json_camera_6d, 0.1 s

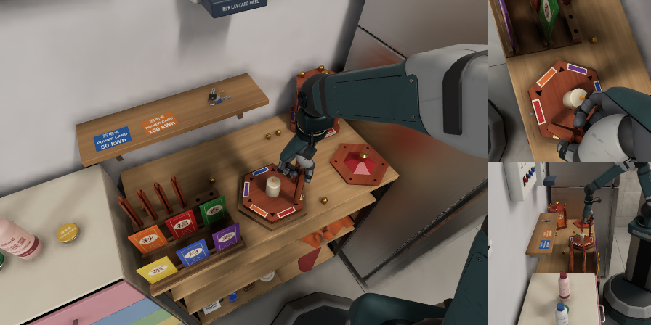R 156 39 664, 50 73 46, -66 -2 75, 5, tips 18 51 119, 23 73 96, 4 69 103. Base. Camera 730, -1 -60 -80
{"arm": {"position": [0.156, 0.039, 0.664], "rotation": [-0.563, 0.680, -0.470, -0.659, -0.025, 0.752], "gripper": 0.005, "thumb": [0.018, 0.051, 0.119], "index": [0.023, 0.073, 0.096], "middle": [0.004, 0.069, 0.103]}, "base": [0.000, 0.000, 0.000]}

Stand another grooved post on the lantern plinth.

{"arm": {"position": [0.157, 0.042, 0.670], "rotation": [-0.549, 0.687, -0.476, -0.667, -0.016, 0.745], "gripper": 0.000, "thumb": [0.019, 0.065, 0.111], "index": [0.023, 0.070, 0.097], "middle": [0.004, 0.069, 0.103]}, "base": [0.000, 0.000, 0.000]}
